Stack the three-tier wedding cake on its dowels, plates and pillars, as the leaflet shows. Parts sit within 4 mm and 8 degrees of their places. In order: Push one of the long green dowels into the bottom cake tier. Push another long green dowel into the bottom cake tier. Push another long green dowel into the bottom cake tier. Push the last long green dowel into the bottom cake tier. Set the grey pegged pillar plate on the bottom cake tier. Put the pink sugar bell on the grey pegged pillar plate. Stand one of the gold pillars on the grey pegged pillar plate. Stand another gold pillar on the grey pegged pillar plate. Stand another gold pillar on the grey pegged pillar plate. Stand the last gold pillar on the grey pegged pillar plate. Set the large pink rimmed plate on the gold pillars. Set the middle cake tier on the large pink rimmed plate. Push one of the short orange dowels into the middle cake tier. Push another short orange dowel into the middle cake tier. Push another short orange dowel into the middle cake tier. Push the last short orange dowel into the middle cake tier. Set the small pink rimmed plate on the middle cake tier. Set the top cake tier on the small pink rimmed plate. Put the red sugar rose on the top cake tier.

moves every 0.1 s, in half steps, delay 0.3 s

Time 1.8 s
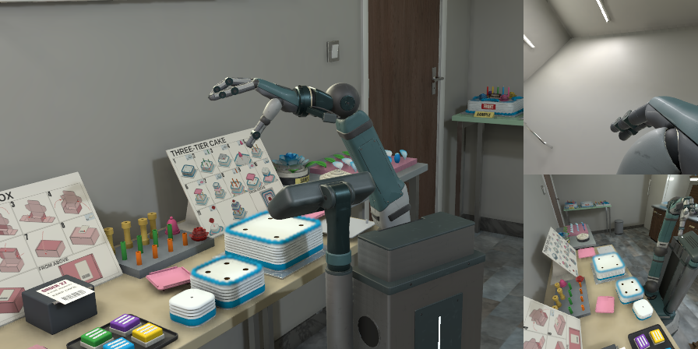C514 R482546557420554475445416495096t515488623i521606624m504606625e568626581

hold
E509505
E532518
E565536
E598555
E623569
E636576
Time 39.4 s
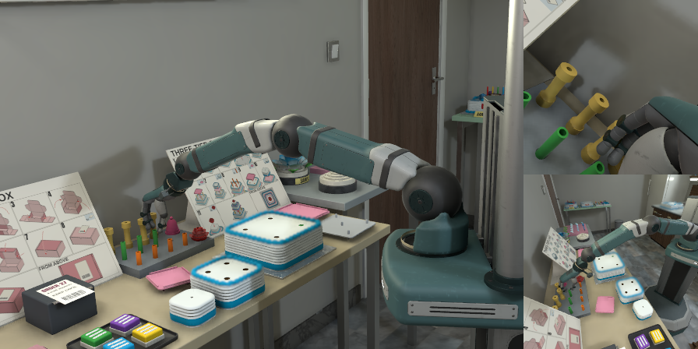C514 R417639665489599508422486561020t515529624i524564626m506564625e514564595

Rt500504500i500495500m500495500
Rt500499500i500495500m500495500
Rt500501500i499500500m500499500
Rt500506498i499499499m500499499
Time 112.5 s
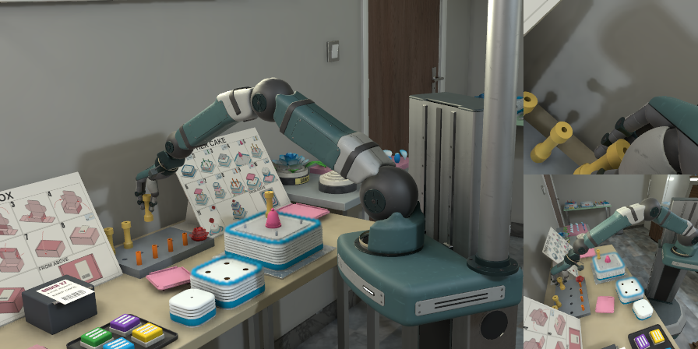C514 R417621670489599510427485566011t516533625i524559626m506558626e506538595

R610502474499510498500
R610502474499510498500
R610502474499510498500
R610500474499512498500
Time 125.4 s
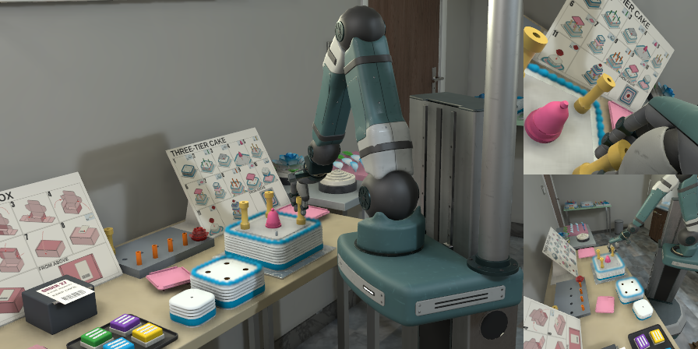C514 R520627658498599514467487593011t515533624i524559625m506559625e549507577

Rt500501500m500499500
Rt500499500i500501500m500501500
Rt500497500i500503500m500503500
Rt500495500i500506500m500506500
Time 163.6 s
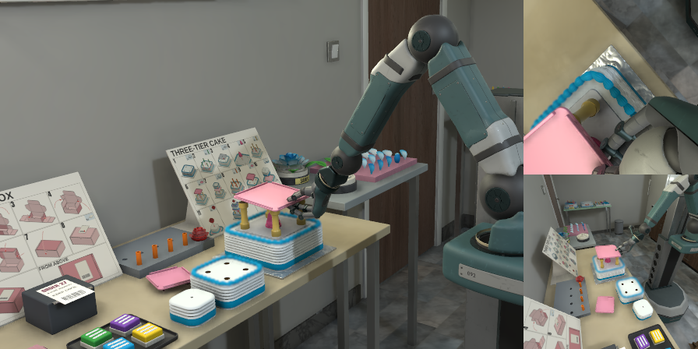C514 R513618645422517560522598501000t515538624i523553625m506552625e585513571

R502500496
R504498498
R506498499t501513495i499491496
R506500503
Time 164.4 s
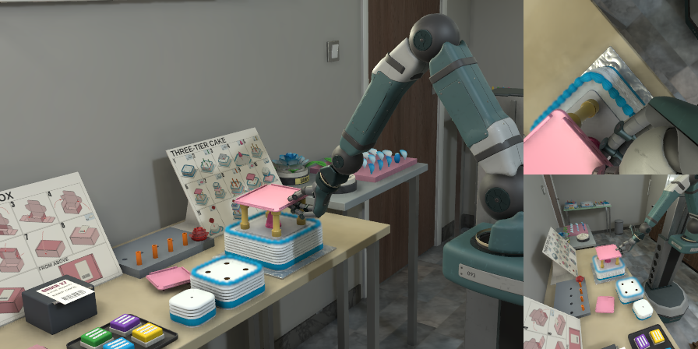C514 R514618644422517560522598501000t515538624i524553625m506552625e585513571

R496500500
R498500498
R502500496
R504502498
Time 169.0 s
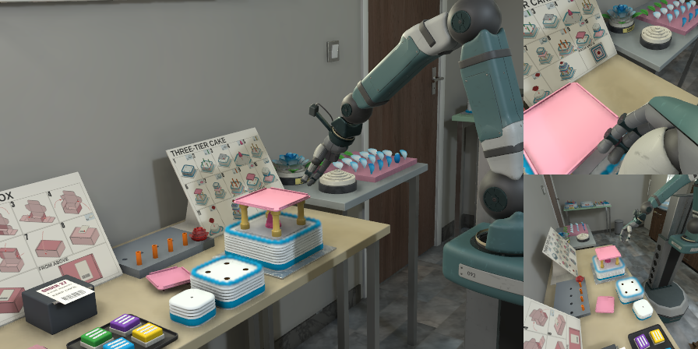C514 R523600635437577486521534591025t515527624i524567625m506567625e601504558

B500500501
B500500508
B500500522
R498498498 B500500539
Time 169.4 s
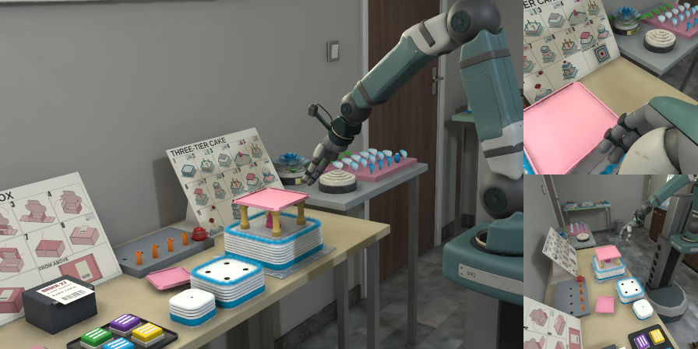C514 R523600635438577485520534592025t515527624i524567625m506567625e601504558

B500500552
R500500498 B500500562
B500500567
B500500569
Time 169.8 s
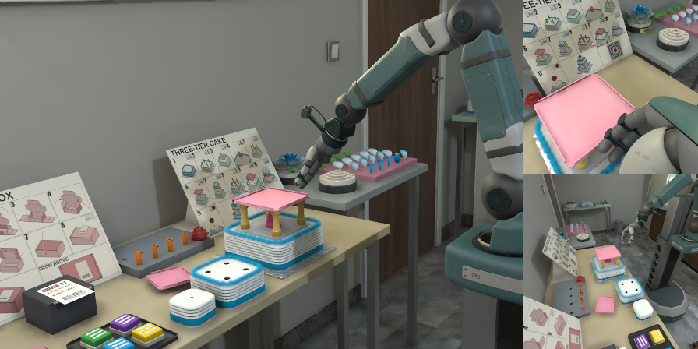C514 R516600626440577480512534593025t515527624i524567625m506567625e601504556

B500500567
B500500561
B500500550
B500500538
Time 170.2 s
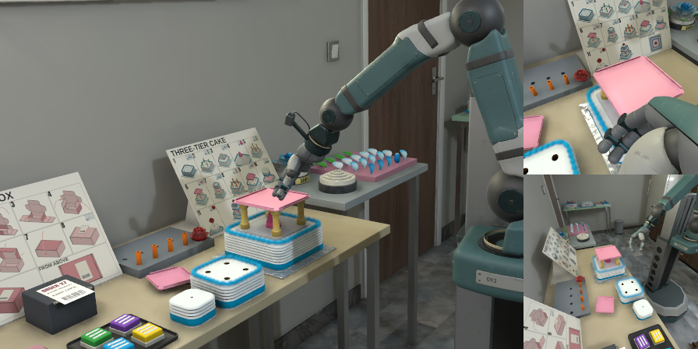C514 R502600599446577467491534594025t515527624i524567625m506567625e600504550

B500500523
R500500500 B502500507
R499500502 B511500493
B526500483
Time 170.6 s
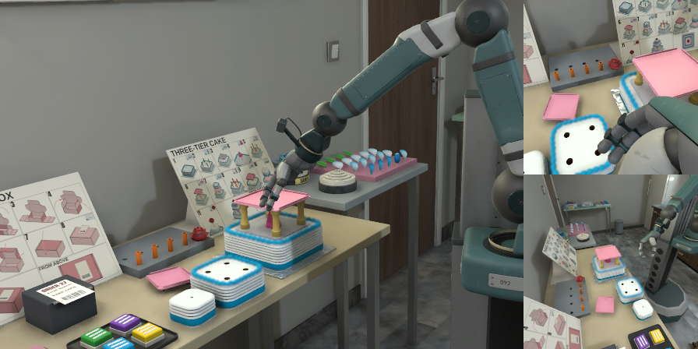C514 R498600584450577461479534592025t515527624i524567625m506567625e601504547

B540499475
R499500496 B550499469
B554498467
B552498469
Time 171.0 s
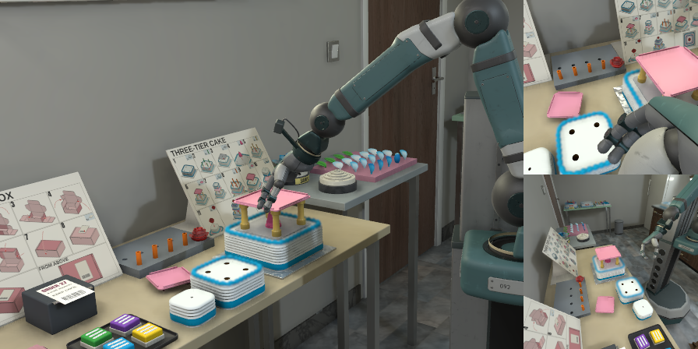C514 R496600581449577462482534592025t515527624i524567625m506567625e599504542

B545499474
B533499483
R500500502 B517500490
hold
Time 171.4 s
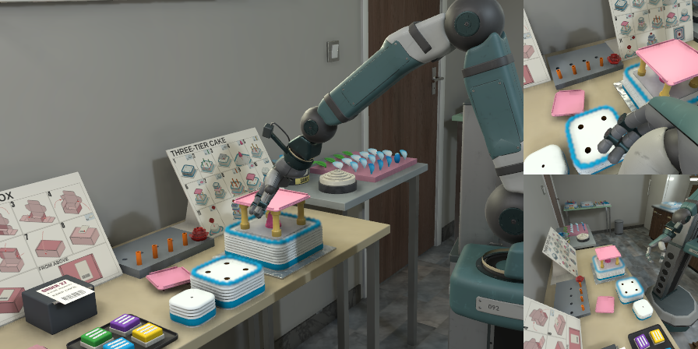C514 R491600572446577467491533594025t515527624i524567625m506567625e590504524

hold
hold
hold
hold
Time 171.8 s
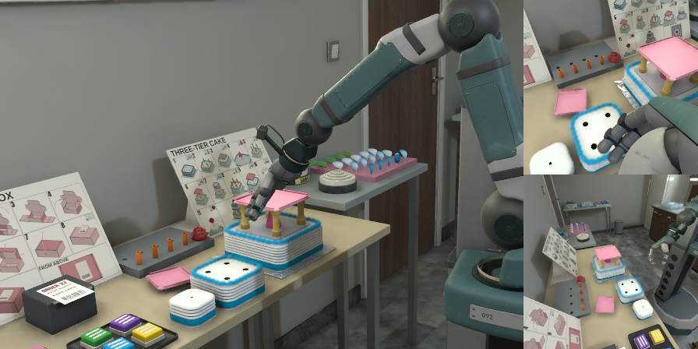C514 R490600570445577469494534594025t515527624i524567625m506567625e585504517

hold
E498500
E481500
E452500
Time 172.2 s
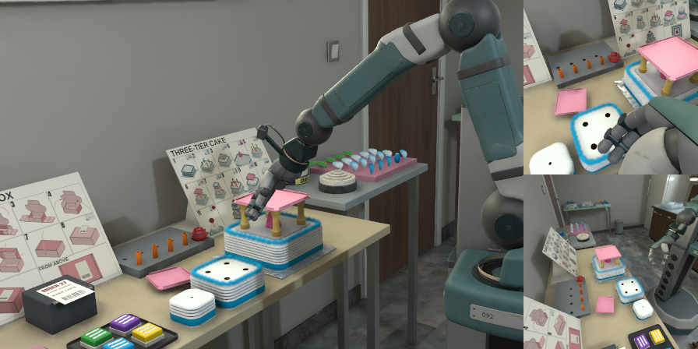C514 R489600569445577469494534594025t515527624i524567625m506567625e586504517

E418500
E388500
E370500
E365500
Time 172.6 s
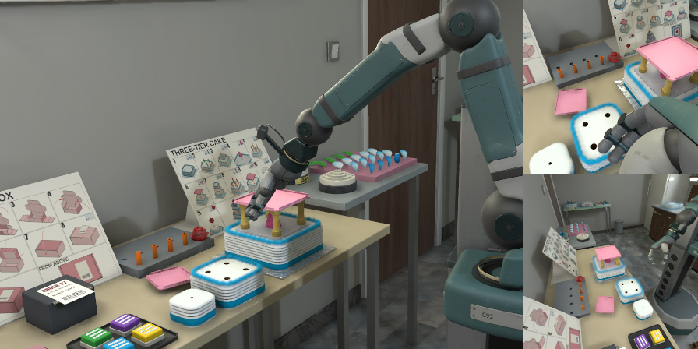C514 R489600569445577469494534594025t515527624i524567625m506567625e586504517

E376500
E400500
E435500
hold
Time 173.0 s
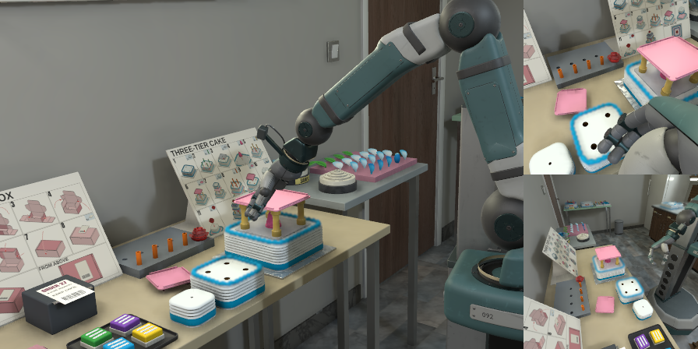C514 R489600569445577469494534594025t515527624i524567625m506567625e586504517

hold
hold
hold
hold
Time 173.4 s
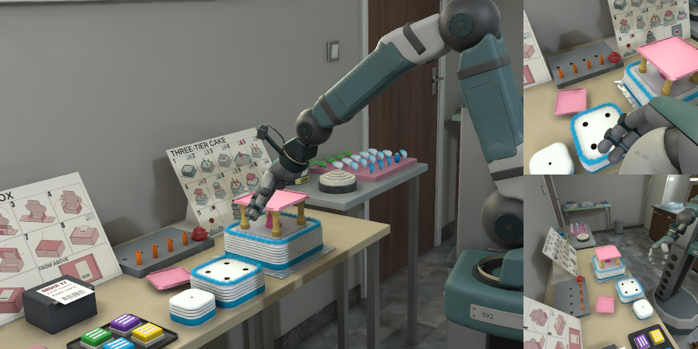C514 R489600569445577469494534594025t515527624i524567625m506567625e585504517

hold
R487498516506488491500t500496500i500503500m500504500
R473498533511474483500t500485500i500515500m500516500
R459500550515460473500t500474500i500525500m500525500
R454498558518450470500t500478500
R451500561518446470500
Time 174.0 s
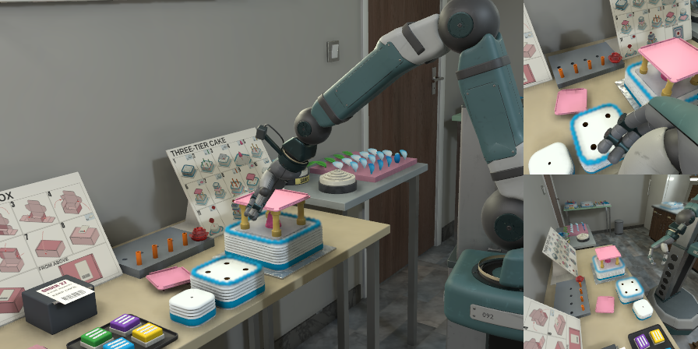C514 R488600571450581468489531594029t515525624i524569625m506569625e582506520

R452502557515444470500
R455508551514444472500
R459514547512442473500
R465522541511442474500
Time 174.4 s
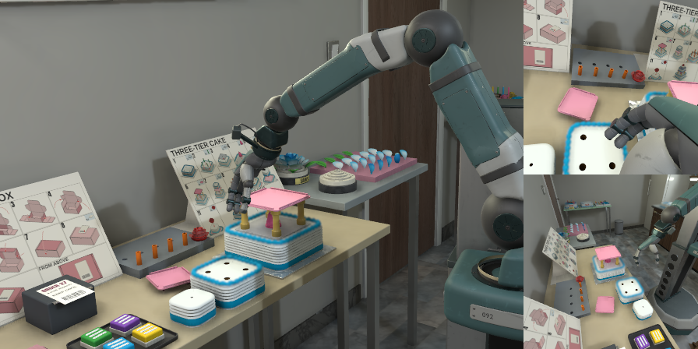C514 R480600582479592466464525590074t515502624i524592625m506591625e571511528

R465532539510446479500
R465554541506468489500
R466578546
R473592538500502500500
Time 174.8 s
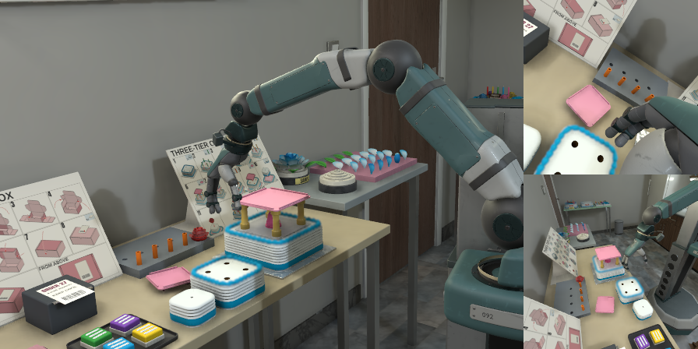C514 R472604594517595475432530567077t515501624i524592625m506592625e554529541

R483594526
R490576513
R494552509
R499526504
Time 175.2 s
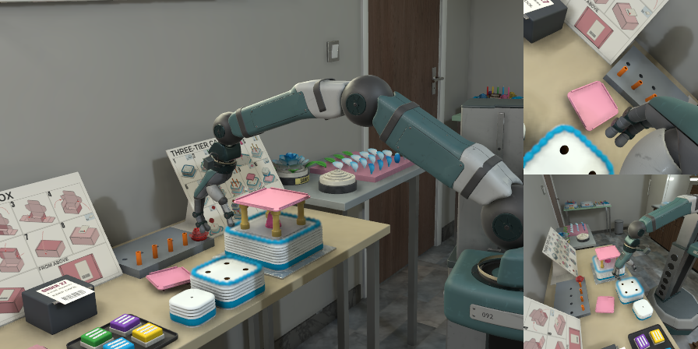C514 R466619602523595478428532561077t515501624i524592625m506592625e547541547

hold
hold
hold
R496516499
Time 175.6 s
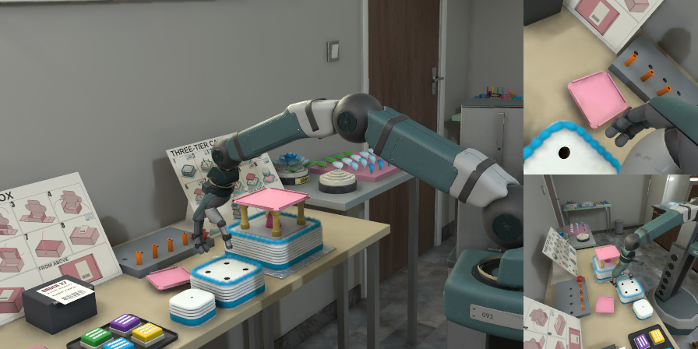C514 R464632604522595478428532562077t515501624i524592625m506592625e544547550

R493532499500502500500
R494540500
R496536501
R499532499
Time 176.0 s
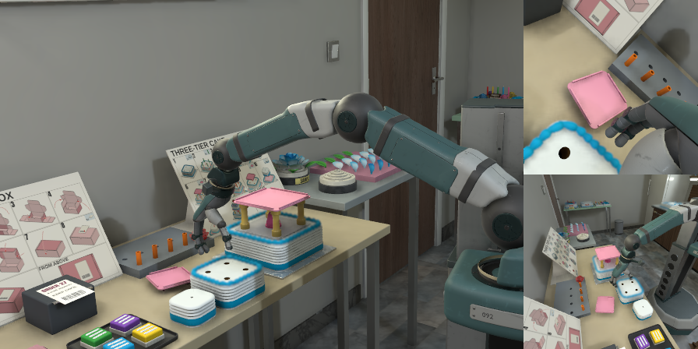C514 R464633604522595478428531562077t515501624i524592625m506592625e544548550

R500526500501500501500
R500516500
hold
hold
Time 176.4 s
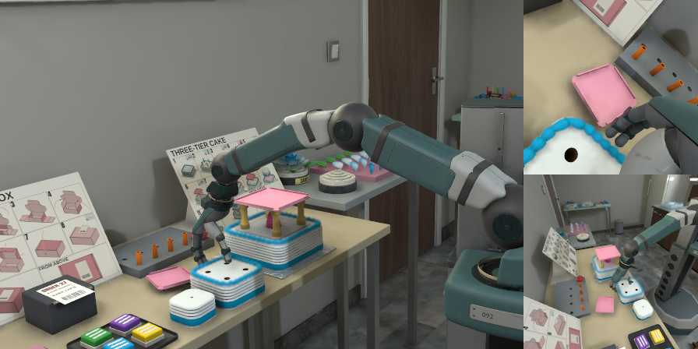C514 R463641604522595477428531562077t515501624i524592625m506592625e542553551

hold
R508498494
R517500486
R524500479
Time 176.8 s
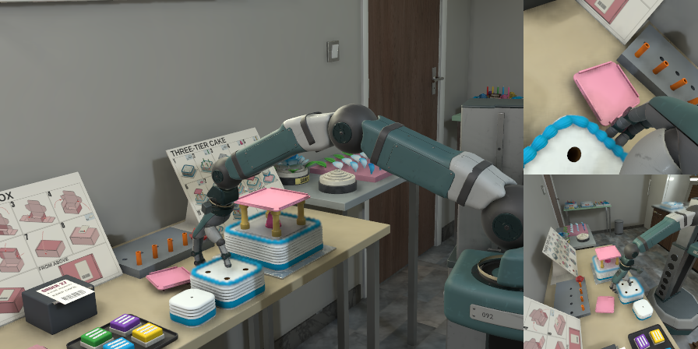C514 R463643604521595478428531562077t515501624i524592625m506592625e542553551

R531500471500498500500
R536500469500496497500m500499501
R538500467i500498501
R534500471500498500500m500498501
